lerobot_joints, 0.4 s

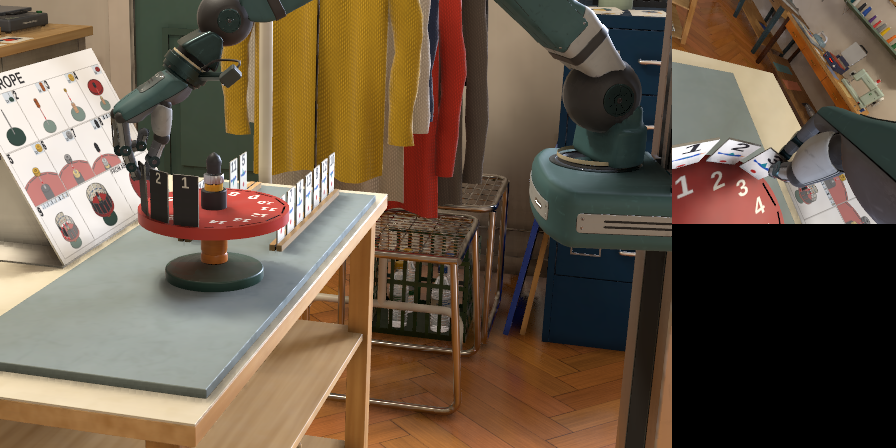R joints -18 38 80 24 -4, 711 219 172, 4 -3 -100, 94 35 2, 0, tips 15 41 125, 16 54 126, 6 44 69. Torso joints 600. Camera 363 1689 541, 5 -96 -28, -100 -6 2
{"j1.pos": -17.5, "j2.pos": 37.6, "j3.pos": 80.1, "j4.pos": 23.9, "j5.pos": -4.0, "grip.pos": 0, "thumb_x.pos": 15.2, "thumb_y.pos": 40.8, "thumb_z.pos": 124.6, "index_x.pos": 16.2, "index_y.pos": 54.4, "index_z.pos": 125.7, "middle_x.pos": 6.5, "middle_y.pos": 43.8, "middle_z.pos": 68.6, "t1.pos": 600.1}

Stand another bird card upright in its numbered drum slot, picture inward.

{"j1.pos": -18.7, "j2.pos": 38.5, "j3.pos": 78.5, "j4.pos": 25.9, "j5.pos": -2.6, "grip.pos": 0, "thumb_x.pos": 15.1, "thumb_y.pos": 41.8, "thumb_z.pos": 124.6, "index_x.pos": 16.2, "index_y.pos": 53.4, "index_z.pos": 125.7, "middle_x.pos": 6.4, "middle_y.pos": 43.8, "middle_z.pos": 68.9, "t1.pos": 600.1}
